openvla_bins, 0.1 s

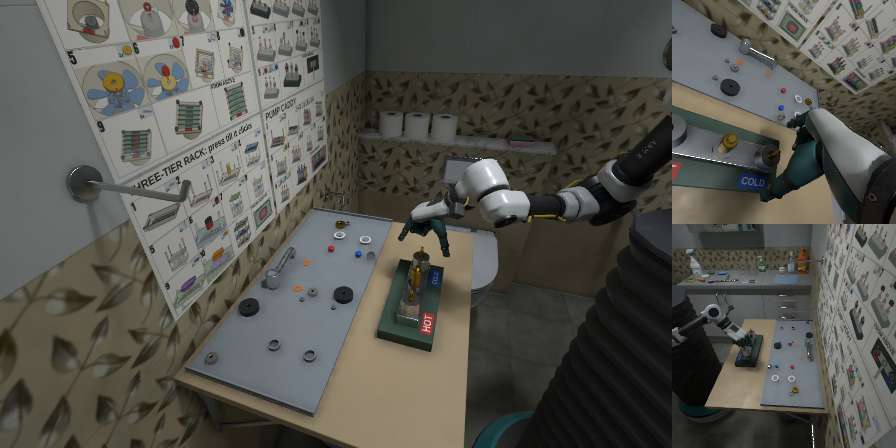R 214 51 838, 3 83 55, -82 -29 49, 72, tips 16 -13 123, 15 106 124, 6 44 74, -10 40 66, -22 40 59. Base. Camera 638, -3 -84 -55

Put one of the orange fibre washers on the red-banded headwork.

129 128 126 129 128 128 189 128 128 128 128 128 128 128 128 128 128 128 128 128 128 128 131 120 133
